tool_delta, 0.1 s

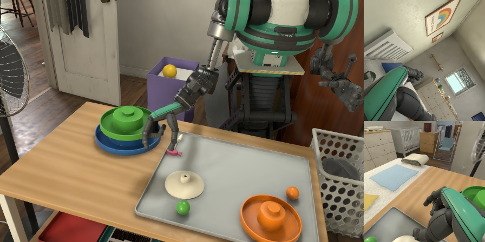R -30 535 699, -2 81 -59, -100 0 3, 36, tips 15 12 124, 15 82 125, 6 44 74, -10 40 66, -21 39 60. L 520 397 853, -85 -17 -50, -51 4 86, 96, tips 15 12 123, 21 -106 124, 4 -106 125, -13 -107 122, -28 -104 102. Base. Camera 655, 4 54 84, 100 -7 0

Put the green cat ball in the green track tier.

R533469537508502490501t500499500i500501500m500500500r500500500l500500500 L500500500
